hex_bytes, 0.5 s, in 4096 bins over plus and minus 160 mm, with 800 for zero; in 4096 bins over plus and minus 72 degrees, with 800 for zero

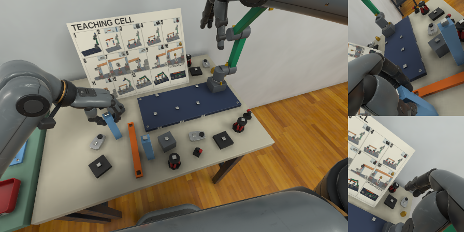R 112 228 453, 0 100 0, -20 0 98, 96, tips 17 -13 122, 29 106 124, 6 107 125, -18 107 121. L -204 412 282, -1 100 0, -85 -1 -53, 17, tips 17 -30 123, 25 -64 124, 6 -63 125, -13 -41 62. Base. Head -11 54. Camera 523, 0 81 58, 100 0 0

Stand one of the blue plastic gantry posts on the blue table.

8008008008008008000008008008008008008008008008008008008007E67C5775800800800F898008008008008008008008008007FF7F37D0800800800800800
